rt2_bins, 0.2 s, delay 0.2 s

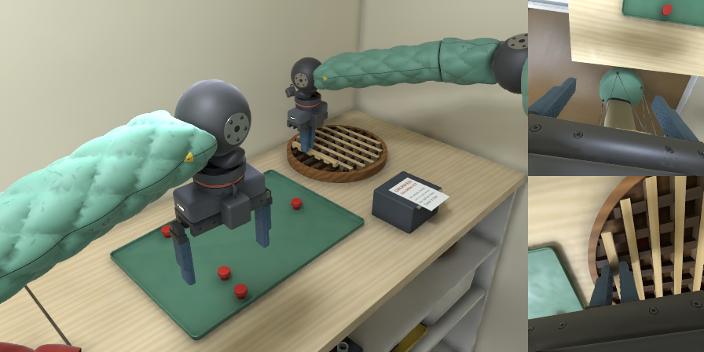R 984 -365 61, 0 0 -100, 13 -99 0, 11. L 507 182 297, 0 0 -100, 0 -100 0, 110. Camera 32 442 769, 69 -48 -54, -59 -81 -4

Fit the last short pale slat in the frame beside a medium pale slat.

0 128 128 127 128 128 128 255 128 128 128 128 128 128 0
